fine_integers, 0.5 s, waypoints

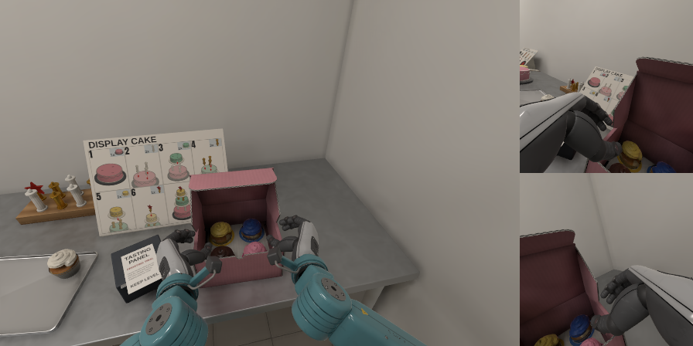R 507 -116 1009, 73 47 -50, 61 -78 15, 33, tips 15 23 124, 21 71 125, 4 71 125. L 504 70 1009, 74 -44 -50, -58 -80 -15, 33, tips 15 -23 125, 21 -71 125, 4 -71 125. Base. Head -9 35. Camera 134 -14 1444, 81 -13 -57, -15 -99 0
50658,-11589,100850,-23907,-9365,-14450,3341,1479,2252,12445,2092,7103,12504,388,7083,12481,50433,6991,100940,24138,-9036,14608,3278,1480,-2280,12475,2083,-7055,12516,394,-7061,12505,0,0,0,-1547,6080

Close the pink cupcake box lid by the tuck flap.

50464,-12654,101300,-23923,-9313,-14476,4138,1479,1653,12445,2092,7698,12504,387,7683,12481,50138,8323,101226,24171,-9043,14504,3228,1471,-2295,12475,2081,-7060,12520,391,-7069,12501,6,5,2,-1543,6080
